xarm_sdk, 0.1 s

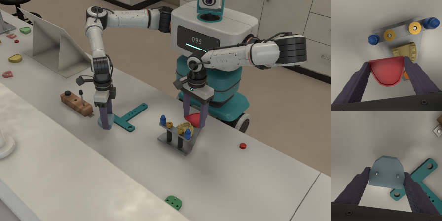R 495 -177 81, 1 1 -100, -81 -58 -1, 69. L 318 130 141, -1 1 -100, -12 -99 -1, 71. Base. Camera 1139 672 966, -60 -50 -62, -65 76 1
right.set_servo_cartesian([495.1, -176.9, 80.6, -179.5, 0.0, -54.3])
right.set_gripper_position(458)
left.set_servo_cartesian([317.5, 129.6, 141.0, -179.5, 0.4, -7.0])
left.set_gripper_position(472)
base.move(0.0, 0.0, 0.0)

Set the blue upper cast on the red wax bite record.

right.set_servo_cartesian([493.7, -177.0, 81.2, -179.8, 0.3, -54.4])
right.set_gripper_position(392)
left.set_servo_cartesian([318.1, 89.5, 114.5, -179.8, 0.0, -1.3])
left.set_gripper_position(453)
